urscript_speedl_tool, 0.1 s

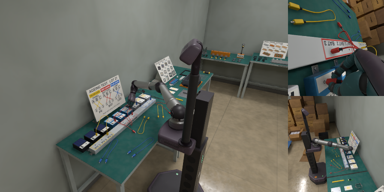R -134 966 1577, -38 92 -10, 14 -5 -99, 0, tips 14 37 124, 15 59 127, 7 45 64, -10 43 56, -22 42 51. Base. Camera 1040, 0 47 88, 100 0 0

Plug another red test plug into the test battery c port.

speedl(in_tool([0.000, 0.000, 0.000, 0.00, 0.00, 0.00]), a=5)
rq_move(255)
set_thumb([0.000, 0.000, 0.000])
set_index([0.000, 0.000, 0.000])
set_middle([0.001, 0.001, -0.011])
set_ring([0.000, 0.000, 0.000])
set_little([0.000, 0.000, 0.000])
set_base([0.000, 0.000, 0.00])
